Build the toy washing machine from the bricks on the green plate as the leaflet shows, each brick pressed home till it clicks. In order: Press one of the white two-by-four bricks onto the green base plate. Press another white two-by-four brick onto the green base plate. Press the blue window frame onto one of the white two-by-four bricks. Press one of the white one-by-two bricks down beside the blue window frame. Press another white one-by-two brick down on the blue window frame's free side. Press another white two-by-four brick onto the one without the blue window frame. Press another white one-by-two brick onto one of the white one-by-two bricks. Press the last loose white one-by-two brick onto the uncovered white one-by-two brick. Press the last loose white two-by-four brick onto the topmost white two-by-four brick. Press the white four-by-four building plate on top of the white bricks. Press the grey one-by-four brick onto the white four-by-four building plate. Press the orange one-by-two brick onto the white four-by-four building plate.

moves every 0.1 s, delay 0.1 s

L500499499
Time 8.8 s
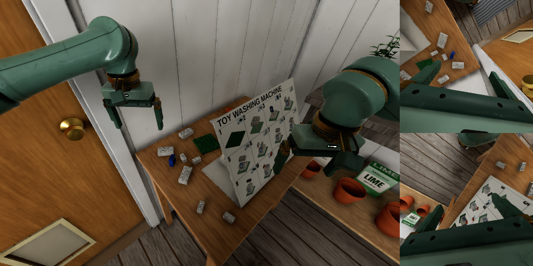C542 R563585310500600500400500503110e625538274 L458579340500600499400500503110e403537295 E503542

L498499499
R500499499 L496500499 B500499497
L493500499500499500500 B499498494
L490499498500498500500 B499497492
L485499497500497500500 B498496490
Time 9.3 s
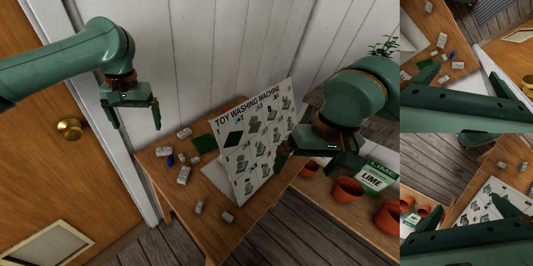C542 R563585310500600500400500503110e625538274 L456579340500600499400500502110e402537294 E503542

L482499498500497500500 B498495487
L479499497500497500500 B498494484
L477499496500497500500 B497494482
L475500495500496500500 B497493481
L472500494500496500500 B497492479
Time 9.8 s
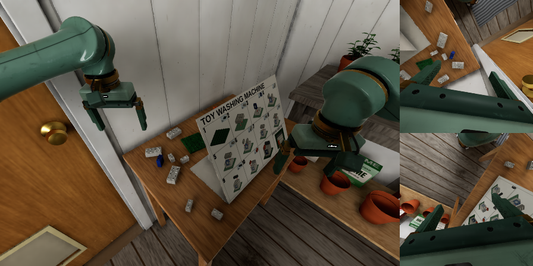C542 R563586310500600500400500503110e625538274 L446579338500600499400500496110e394537289 E503542

L471500494500495501500 B496492478
L471499494500495501500 B496492477
L469499492500495500500 B496491476
L469499492500495500500 B496491476
L470500491500495500500 B496492476
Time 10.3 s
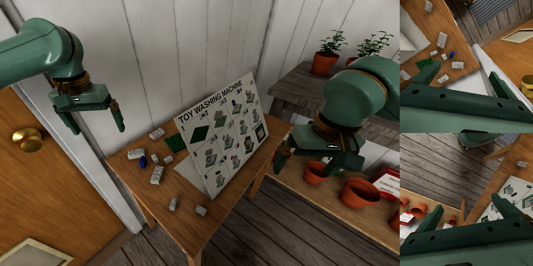C542 R563585310500600500400500503110e624538275 L430579334500600499401500487110e385537280 E503542

L470499491500496500500 B497492476
L470500491499496500500 B497491477
R500500500 L473500491499496500500 B497492478
L476499491500496501500 B496493479
L476499491500496501500 B497493481
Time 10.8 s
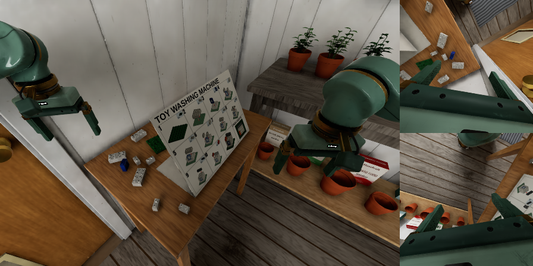C542 R563586310500600500400500503110e624538275 L415579329500600499402500480110e377538270 E503542

L478500492500496500500 B497494483
L482500493500497500500 B498494485
L485500494500498500500 B498495487
L488499495500498500500 B499496490
L491500496 B499498493
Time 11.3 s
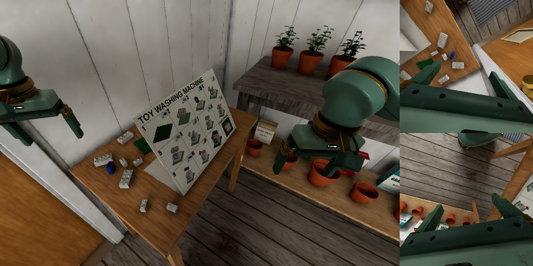C542 R563586310500600500400500503110e625538274 L406579326500600499403500474110e373538263 E503542

L494500497500499500500 B499499496
hold
L497499498 B500499498
L495499497500499500500 B501498496
L492499494 B501497494
